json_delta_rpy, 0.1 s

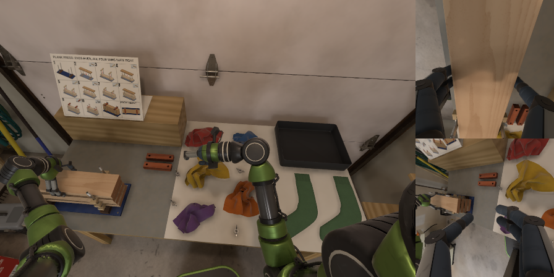R 486 -38 371, 42 46 -78, 0 -86 -50, 40, tips 0 -29 146, 12 28 147, -12 28 147. L 601 513 165, -1 -3 -100, 96 -27 0, 97, tips 0 56 145, 12 -58 146, -12 -58 147. Base. Camera 108 -12 977, 60 -11 -79, -18 -98 0

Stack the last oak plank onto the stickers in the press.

{"left": {"grip": 0.80, "thumb": {"thumb_x": 0.0, "thumb_y": 1.6, "thumb_z": 0.1}, "index": {"index_x": 0.0, "index_y": -1.7, "index_z": 0.1}, "middle": {"middle_x": 0.0, "middle_y": -1.7, "middle_z": 0.1}}}
